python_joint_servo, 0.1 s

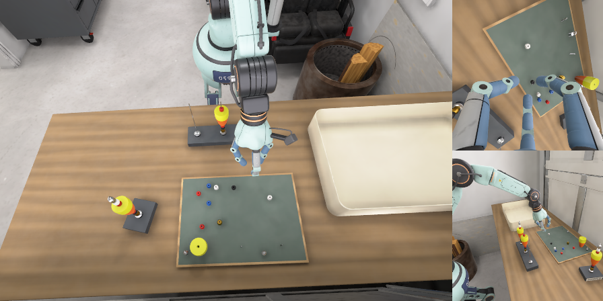R joints -4 22 88 -2 40 63, 597 41 126, 34 1 -94, 51 -84 17, 34, tips 0 -25 146, 22 13 147, -22 13 147. Torso joints 206. Base. Camera 842 -24 689, -46 -1 -89, 5 100 -4
arm.servo_j([-0.073, 0.387, 1.537, -0.034, 0.694, 1.092])
arm.gripper.move(0.034)
arm.move_thumb(0.000, -0.025, 0.146)
arm.move_index(0.022, 0.013, 0.147)
arm.move_middle(-0.022, 0.013, 0.147)
torso.move(0.206)
base.move(0.000, 0.000, 0.000)

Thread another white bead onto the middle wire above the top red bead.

arm.servo_j([-0.116, 0.511, 1.415, -0.043, 0.683, 1.096])
arm.move_thumb(0.000, -0.026, 0.147)
arm.move_middle(-0.021, 0.013, 0.147)
